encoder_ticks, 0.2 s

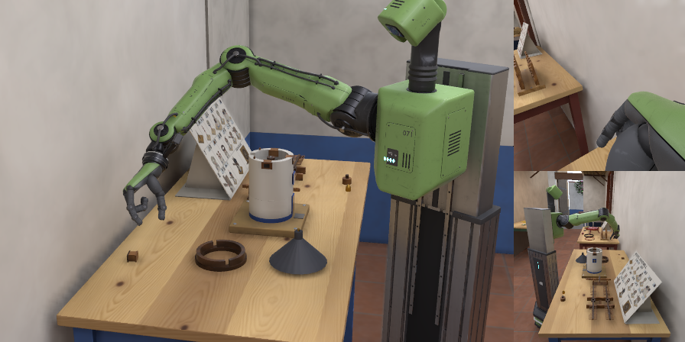R joints -35 112 90 20 149, 539 -415 997, 16 59 -79, 96 -26 0, 25, tips 15 19 124, 15 75 125, 7 43 74, -10 40 66. Torso joints 666. Base. Camera 1439 794 1643, -68 -65 -34, -69 73 0
1654,3318,3071,2272,3745,25,15,19,124,15,75,125,7,43,74,-10,40,66,666,0,0,2048

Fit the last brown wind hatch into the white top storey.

1658,3321,3066,2282,3749,25,15,20,124,15,75,125,7,43,73,-10,40,65,638,0,0,2048
